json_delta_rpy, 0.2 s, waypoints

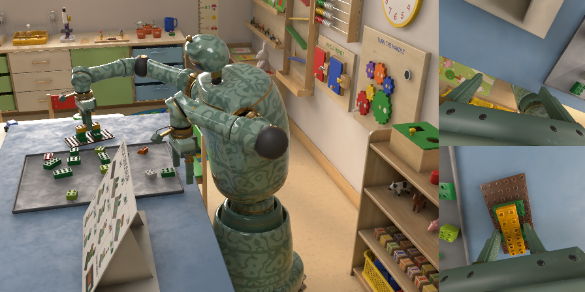R 567 -419 63, -1 0 -100, 16 -99 -1, 45. L 393 299 164, 0 0 -100, 0 -100 0, 110. Base. Camera 819 1597 893, -35 -83 -43, -92 39 0

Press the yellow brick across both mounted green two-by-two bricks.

{"right": {"position": {"x": 0.0, "y": -0.1, "z": -0.2}}, "left": {"position": {"x": 0.0, "y": 0.0, "z": -0.3}}}
